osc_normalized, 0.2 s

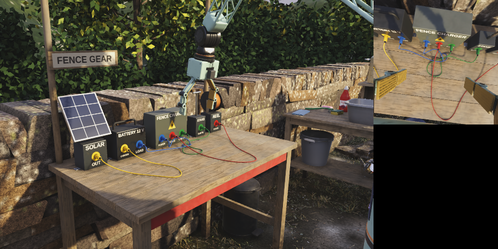R 937 -159 199, 17 0 -99, 0 -100 0, 176. Base. Camera -50 941 514, 67 -70 -25, -72 -69 1

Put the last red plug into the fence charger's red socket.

done
